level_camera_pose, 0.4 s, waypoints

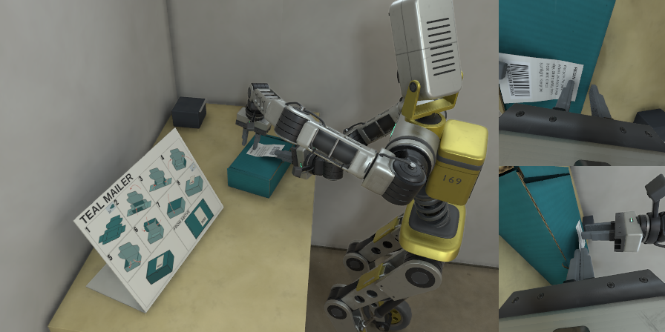R 99 862 1168, -75 20 63, -18 -98 9, 0. L 3 867 1236, -14 99 7, -90 -15 41, 30. Base. Camera 960, 0 62 79, 100 0 0
R525716542425520563482402509000 L501717559486599507410485541030 B500500500

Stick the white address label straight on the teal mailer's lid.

R525714542425520563482402509016 L501718559486599506410485541030
